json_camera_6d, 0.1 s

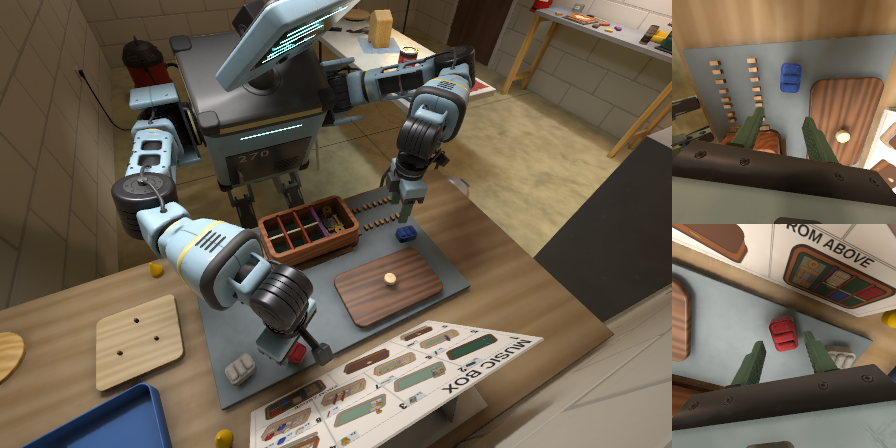R -87 238 597, -4 64 77, -50 65 -57, 54. L 159 -37 765, -3 65 76, 17 76 -63, 54. Base. Camera 681, 3 -65 -76
{"right": {"position": [-0.087, 0.238, 0.597], "rotation": [0.867, 0.405, -0.291, -0.497, 0.652, -0.573], "gripper": 0.054}, "left": {"position": [0.159, -0.037, 0.765], "rotation": [0.986, -0.106, 0.131, 0.165, 0.755, -0.635], "gripper": 0.054}, "base": [0.000, 0.000, 0.000]}

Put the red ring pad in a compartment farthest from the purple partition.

{"right": {"position": [-0.087, 0.238, 0.597], "rotation": [0.867, 0.406, -0.290, -0.497, 0.652, -0.573], "gripper": 0.054}, "left": {"position": [0.189, -0.031, 0.783], "rotation": [0.953, -0.214, 0.213, 0.301, 0.730, -0.613], "gripper": 0.054}, "base": [0.000, 0.000, 0.000]}
